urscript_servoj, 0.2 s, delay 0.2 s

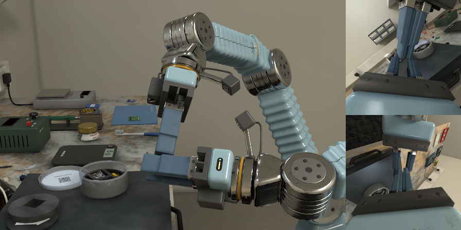R joints 38 4 48 75 -6 63 47, 556 -249 952, 63 32 -71, 45 59 67, 3. L joints -57 39 -31 81 115 37 17, 581 -252 927, 45 -89 0, -63 -32 -71, 24. Torso joints 241. Camera 968 149 1181, -70 -65 -29, -68 73 -1
servoj([0.6621, 0.0757, 0.8361, 1.3081, -0.1044, 1.0989, 0.8166]) # right
rq_move(246) # right
servoj([-0.9937, 0.6871, -0.5342, 1.4199, 2.0022, 0.6408, 0.3023]) # left
rq_move(189) # left
set_torso([0.241])

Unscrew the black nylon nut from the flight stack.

servoj([0.6580, 0.0765, 0.8362, 1.3013, -0.1098, 1.1091, 0.8248]) # right
rq_move(255) # right
servoj([-0.9930, 0.6877, -0.5348, 1.4198, 2.0032, 0.6391, 0.3029]) # left
rq_move(220) # left
